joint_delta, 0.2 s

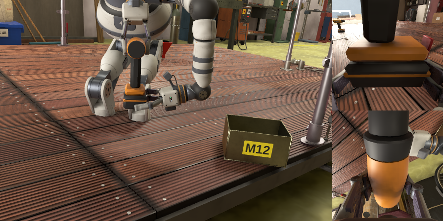R joints 151 -7 76 106 81 68 102, 391 134 356, 37 17 -91, -27 96 7, 58. L joints 123 22 -4 93 85 -81 -11, 388 139 175, 26 -94 -24, -97 -26 -3, 120. Torso joints 162. Camera 1411 398 502, -94 -14 -31, -17 98 9

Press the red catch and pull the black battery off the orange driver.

R503503506502507503497491 L502500500503501502498500
